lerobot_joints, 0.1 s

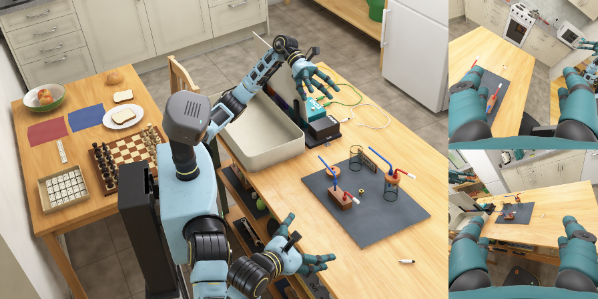R joints -15 57 83 134 -57 90 -74, 307 -321 451, 70 59 -40, 50 -80 -32, 112, tips 19 -66 131, 19 66 131, -19 66 131, -19 -66 131. L joints 63 54 -16 87 -63 90 -99, 512 253 459, 29 -87 -39, -78 -46 43, 112, tips 19 66 131, 19 -66 131, -19 -66 131, -19 66 131. Torso joints 751. Base. Camera 124 -1070 1394, 3 77 -64, 98 -14 -13
{"right_j1.pos": -15.5, "right_j2.pos": 56.9, "right_j3.pos": 82.6, "right_j4.pos": 133.8, "right_j5.pos": -56.9, "right_j6.pos": 90.3, "right_j7.pos": -74.2, "right_grip.pos": 100, "right_thumb_x.pos": 18.6, "right_thumb_y.pos": -65.8, "right_thumb_z.pos": 131.2, "right_index_x.pos": 18.6, "right_index_y.pos": 65.7, "right_index_z.pos": 131.2, "right_middle_x.pos": -18.6, "right_middle_y.pos": 65.7, "right_middle_z.pos": 131.2, "right_ring_x.pos": -18.6, "right_ring_y.pos": -65.7, "right_ring_z.pos": 131.2, "left_j1.pos": 63.1, "left_j2.pos": 54.5, "left_j3.pos": -15.6, "left_j4.pos": 86.5, "left_j5.pos": -62.9, "left_j6.pos": 90.2, "left_j7.pos": -98.5, "left_grip.pos": 100, "left_thumb_x.pos": 18.6, "left_thumb_y.pos": 66.1, "left_thumb_z.pos": 131.0, "left_index_x.pos": 18.6, "left_index_y.pos": -66.2, "left_index_z.pos": 131.0, "left_middle_x.pos": -18.6, "left_middle_y.pos": -66.2, "left_middle_z.pos": 131.0, "left_ring_x.pos": -18.6, "left_ring_y.pos": 66.2, "left_ring_z.pos": 131.0, "t1.pos": 750.7, "forward.pos": 0.0, "left.pos": 0.0, "turn_left.pos": 0.0}

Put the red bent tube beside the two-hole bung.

{"right_j1.pos": -15.4, "right_j2.pos": 56.9, "right_j3.pos": 82.7, "right_j4.pos": 133.8, "right_j5.pos": -56.8, "right_j6.pos": 90.4, "right_j7.pos": -74.1, "right_grip.pos": 100, "right_thumb_x.pos": 18.6, "right_thumb_y.pos": -65.8, "right_thumb_z.pos": 131.2, "right_index_x.pos": 18.6, "right_index_y.pos": 65.7, "right_index_z.pos": 131.2, "right_middle_x.pos": -18.6, "right_middle_y.pos": 65.7, "right_middle_z.pos": 131.2, "right_ring_x.pos": -18.6, "right_ring_y.pos": -65.7, "right_ring_z.pos": 131.2, "left_j1.pos": 63.0, "left_j2.pos": 54.6, "left_j3.pos": -15.5, "left_j4.pos": 86.7, "left_j5.pos": -62.8, "left_j6.pos": 90.1, "left_j7.pos": -98.4, "left_grip.pos": 100, "left_thumb_x.pos": 18.6, "left_thumb_y.pos": 66.1, "left_thumb_z.pos": 131.0, "left_index_x.pos": 18.6, "left_index_y.pos": -66.2, "left_index_z.pos": 131.0, "left_middle_x.pos": -18.6, "left_middle_y.pos": -66.2, "left_middle_z.pos": 131.0, "left_ring_x.pos": -18.6, "left_ring_y.pos": 66.2, "left_ring_z.pos": 131.0, "t1.pos": 750.7, "forward.pos": 21.7, "left.pos": 2.7, "turn_left.pos": -6.2}
